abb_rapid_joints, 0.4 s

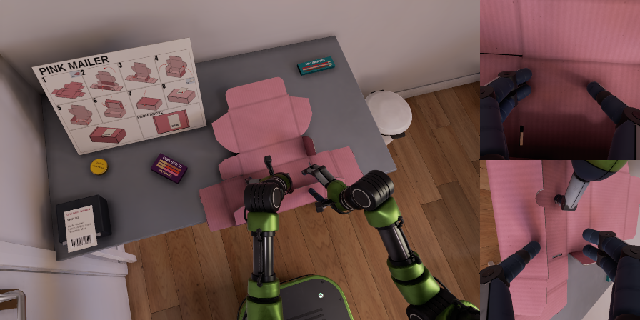R joints -15 -2 118 9 -110 4, 517 -67 842, 67 29 -69, 70 8 71, 54, tips 0 -34 145, 12 36 146, -12 37 146. L joints -15 6 99 31 -74 95, 576 54 782, 43 5 -90, 0 -100 -5, 71, tips 0 44 145, 12 -43 146, -12 -45 146. Torso joints 563. Base. Camera 319 258 1770, 32 -14 -94, -28 -96 5
T_ROB_R: MoveAbsJ [-15.5,-1.8,117.9,9.2,-109.7,3.9], vmax, fine, tool0;
T_ROB_R: g_MoveTo 53.9;
T_ROB_R: Set_thumb [0.0,-34.2,145.3];
T_ROB_R: Set_index [11.5,36.5,146.1];
T_ROB_R: Set_middle [-11.5,37.0,146.3];
T_ROB_L: MoveAbsJ [-15.1,5.5,99.3,31.2,-74.1,95.0], vmax, fine, tool0;
T_ROB_L: g_MoveTo 70.8;
T_ROB_L: Set_thumb [0.0,44.0,145.1];
T_ROB_L: Set_index [11.5,-43.0,146.3];
T_ROB_L: Set_middle [-11.5,-44.9,146.0];
Set_torso [563.0];
Set_base [0.0,0.0,0.0];

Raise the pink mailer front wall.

T_ROB_R: MoveAbsJ [-17.2,-6.7,124.4,8.9,-110.9,5.7], vmax, fine, tool0;
T_ROB_R: g_MoveTo 56.1;
T_ROB_R: Set_thumb [0.0,-37.1,145.4];
T_ROB_R: Set_index [11.5,36.8,146.2];
T_ROB_R: Set_middle [-11.5,37.3,146.4];
T_ROB_L: MoveAbsJ [-14.9,5.4,98.2,31.4,-73.9,94.4], vmax, fine, tool0;
T_ROB_L: g_MoveTo 70.9;
T_ROB_L: Set_thumb [0.0,44.1,144.9];
T_ROB_L: Set_index [11.5,-42.8,146.3];
T_ROB_L: Set_middle [-11.5,-43.6,146.9];
Set_torso [562.2];
Set_base [0.1,-0.1,0.0];
